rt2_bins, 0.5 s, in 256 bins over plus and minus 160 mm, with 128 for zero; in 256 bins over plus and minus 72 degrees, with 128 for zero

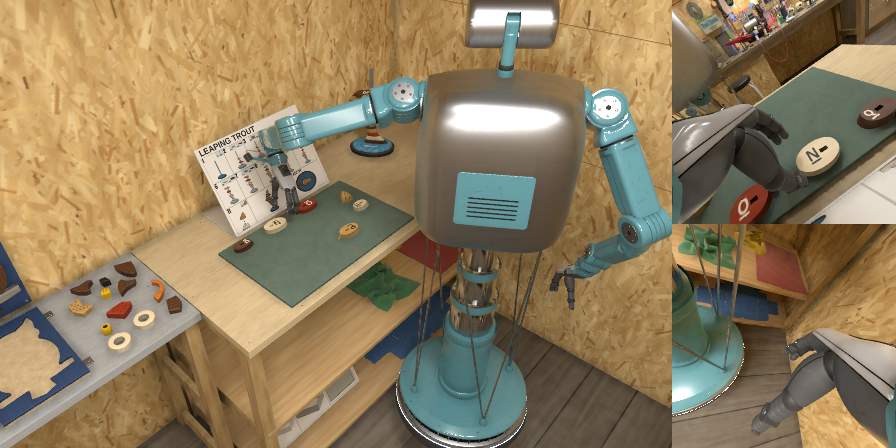R 100 -281 638, -28 3 -96, 91 34 -25, 96, tips 15 -12 123, 21 106 124, 4 106 125. L 67 623 921, -19 13 -97, 58 81 -1, 60, tips 15 -10 125, 21 -84 125, 4 -85 125. Base. Camera -1300 96 1950, 77 20 -61, 21 -98 -5

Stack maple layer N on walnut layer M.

0 128 128 128 128 128 128 0 128 128 128 128 128 128 128 128 128 116 137 115 129 128 128 96 128 128 128 128 128 128 128 128 128 128 128 128
